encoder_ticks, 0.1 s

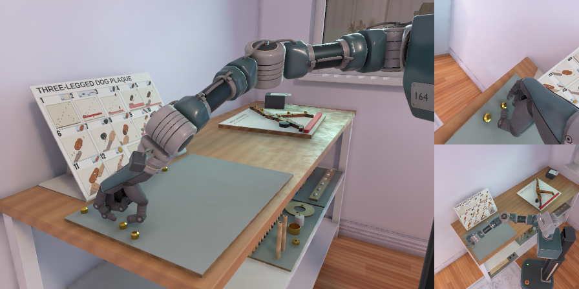R joints 85 10 -111 50 61 -61 83, 737 -74 19, 0 1 -100, 89 -46 0, 11, tips 18 28 106, 17 66 108, 6 43 74, -10 40 66, -22 39 59. Torso joints 650. Base. Camera 702 527 368, -25 -92 -31, -97 26 0
3015,2157,785,2611,2745,1357,2997,11,18,28,106,17,66,108,6,43,74,-10,40,66,-22,39,59,650,0,0,2048

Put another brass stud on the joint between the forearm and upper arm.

2999,2150,783,2593,2739,1371,2998,12,18,29,106,17,66,108,6,44,74,-10,40,66,-21,39,59,649,0,0,2048
